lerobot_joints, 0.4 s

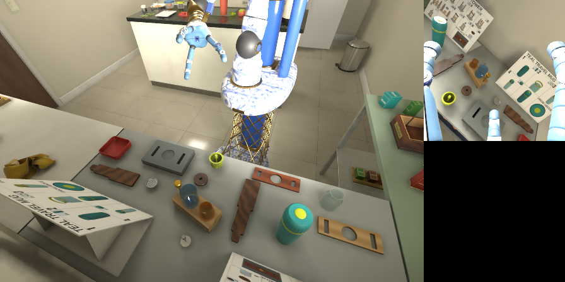R joints 14 -19 -24 145 80 56 -33, 421 -27 426, 81 48 -33, 51 -86 3, 142, tips 0 -82 147, 71 41 147, -71 41 147. Torso joints 585. Base. Camera 893 316 679, -57 -38 -73, -50 86 -5
{"j1.pos": 14.2, "j2.pos": -19.3, "j3.pos": -24.2, "j4.pos": 144.6, "j5.pos": 80.1, "j6.pos": 56.2, "j7.pos": -33.0, "grip.pos": 100, "thumb_x.pos": 0.0, "thumb_y.pos": -81.8, "thumb_z.pos": 146.7, "index_x.pos": 70.7, "index_y.pos": 40.7, "index_z.pos": 146.7, "middle_x.pos": -70.7, "middle_y.pos": 40.7, "middle_z.pos": 146.7, "t1.pos": 585.4, "forward.pos": 0.0, "left.pos": 0.0, "turn_left.pos": 0.0}

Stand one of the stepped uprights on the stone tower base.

{"j1.pos": 14.2, "j2.pos": -19.1, "j3.pos": -24.3, "j4.pos": 144.5, "j5.pos": 80.1, "j6.pos": 56.2, "j7.pos": -33.1, "grip.pos": 100, "thumb_x.pos": 0.0, "thumb_y.pos": -81.8, "thumb_z.pos": 146.7, "index_x.pos": 70.7, "index_y.pos": 40.7, "index_z.pos": 146.8, "middle_x.pos": -70.7, "middle_y.pos": 40.7, "middle_z.pos": 146.8, "t1.pos": 585.4, "forward.pos": 76.0, "left.pos": 34.0, "turn_left.pos": 4.9}
